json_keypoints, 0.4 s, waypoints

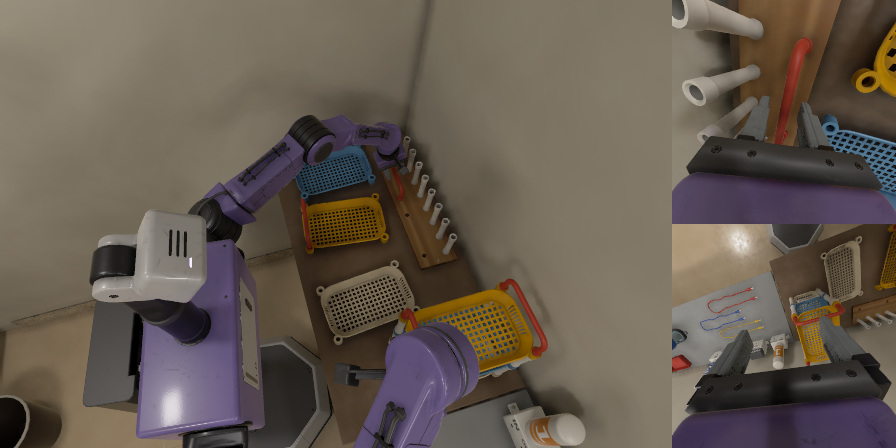R 390 -166 1398, 0 0 -100, 0 100 0, 94. L 585 552 908, 25 3 -97, -96 -12 -25, 41. Base. Camera 292 -225 2051, 5 47 -88, 99 -15 -2
{"right": {"points": [390.3, -166.6, 1518.4, 390.5, -223.5, 1398.3, 390.3, -109.5, 1398.4]}, "left": {"points": [555.3, 548.5, 1024.3, 556.0, 548.4, 900.6, 614.2, 555.8, 915.7]}, "base": [0.0, 0.0, 0.000]}

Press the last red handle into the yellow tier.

{"right": {"points": [389.9, -166.8, 1518.4, 390.1, -223.7, 1398.4, 389.9, -109.7, 1398.5]}, "left": {"points": [558.1, 548.6, 1012.0, 559.3, 548.6, 888.2, 617.4, 556.0, 903.6]}, "base": [-0.1, 0.0, 0.000]}
